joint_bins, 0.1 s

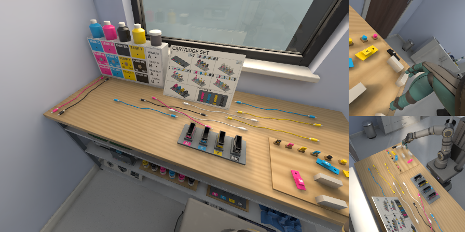R joints 97 4 54 110 -41 50 72, 315 -343 84, 0 1 -100, -5 -100 -1, 74, tips 13 -4 105, 20 83 105, 6 83 105. Torso joints 379. Base. Camera 15 187 553, 65 25 -72, 36 -93 0

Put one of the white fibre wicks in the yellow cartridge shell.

130 136 130 126 119 128 132 233 128 128 128 128 128 128 128 128 128 128 128 128 128
